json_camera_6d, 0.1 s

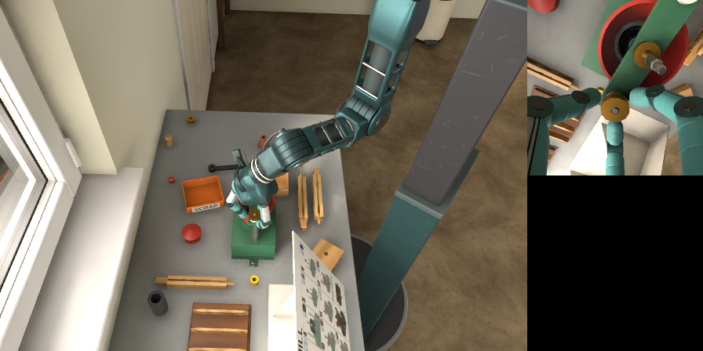R -21 91 1022, -2 63 78, 100 4 -1, 35, tips 0 -26 152, 23 13 152, -22 13 152. Base. Camera 1042, 3 -63 -78
{"arm": {"position": [-0.021, 0.091, 1.022], "rotation": [0.039, -0.779, 0.626, 0.999, 0.045, -0.008], "gripper": 0.035, "thumb": [0.000, -0.026, 0.152], "index": [0.023, 0.013, 0.152], "middle": [-0.022, 0.013, 0.152]}, "base": [0.000, 0.000, 0.000]}

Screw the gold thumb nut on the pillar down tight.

{"arm": {"position": [-0.022, 0.091, 1.022], "rotation": [-0.080, -0.775, 0.626, 0.996, -0.042, 0.075], "gripper": 0.038, "thumb": [0.000, -0.027, 0.152], "index": [0.024, 0.014, 0.152], "middle": [-0.023, 0.014, 0.152]}, "base": [0.000, 0.000, 0.000]}
